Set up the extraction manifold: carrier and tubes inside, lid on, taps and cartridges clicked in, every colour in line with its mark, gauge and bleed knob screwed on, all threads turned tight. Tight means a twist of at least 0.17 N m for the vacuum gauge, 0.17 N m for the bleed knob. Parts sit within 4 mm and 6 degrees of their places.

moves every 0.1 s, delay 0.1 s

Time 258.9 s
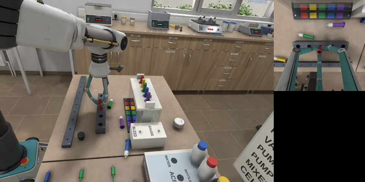C534 R468617388500600500464500407011t500490699i510506699m488507699e442514308

Ri486492494m514493494
hold
hold
hold
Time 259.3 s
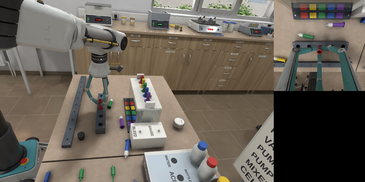C534 R468617388500600500464500407010t500490699i510506699m489507699e442514308

R498498501
R498495501
R498491501
R499481501
R499472501
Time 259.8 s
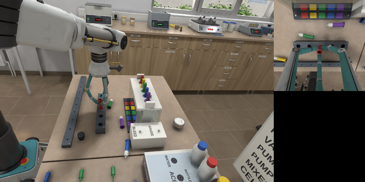C534 R468615388500600500464500407010t500490699i510506699m489507699e442513308

R499471501
R499475500
R498484500
R498491500
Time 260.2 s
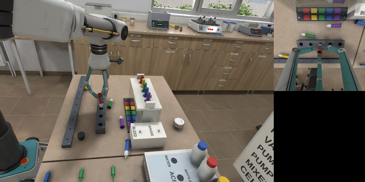C534 R468607388500600500464500407010t500490699i510506699m489507699e442510306

hold
hold
hold
R508491505500506500500
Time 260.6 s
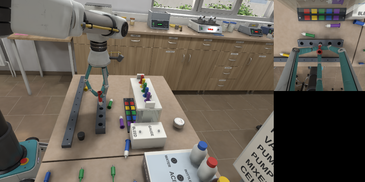C534 R468605388500600500464500407010t500490699i510506699m489507699e442509306

R519482510501513500500
R534470518502523500500
R544461523502530500500
R550455527502535500500
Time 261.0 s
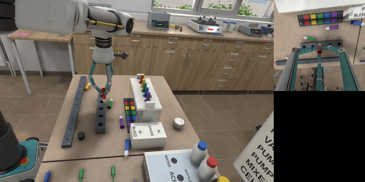C534 R475599392500600502449501414010t500490699i510506699m489507699e444507311

R553452528502537500500
R554452528503537500500
R554451528503537500500
R554452527503537500500
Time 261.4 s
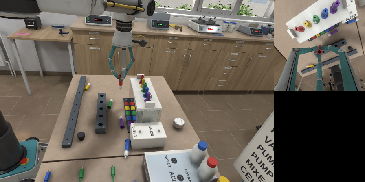C534 R494584401500600504418502443010t500490699i510506699m489507699e448502324

R552454527503536501500
R541469522502529501500
R528485516501520500500
R514499508501511499500
